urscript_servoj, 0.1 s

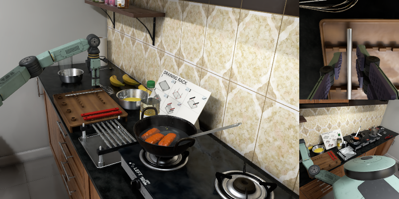R joints -48 106 79 49 84 108 -5, 825 240 115, -1 -1 -100, 1 -100 1, 24. Torso joints 571. Base. Camera 364 -1333 699, 43 81 -39, 89 -46 4
servoj([-0.8319, 1.8499, 1.3867, 0.8613, 1.4634, 1.8936, -0.0873])
rq_move(204)
set_torso([0.571])
set_base([0.000, 0.000, 0.0000])

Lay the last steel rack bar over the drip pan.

servoj([-0.8349, 1.8502, 1.3875, 0.8716, 1.4662, 1.8895, -0.0909])
set_base([0.000, 0.000, 0.0001])
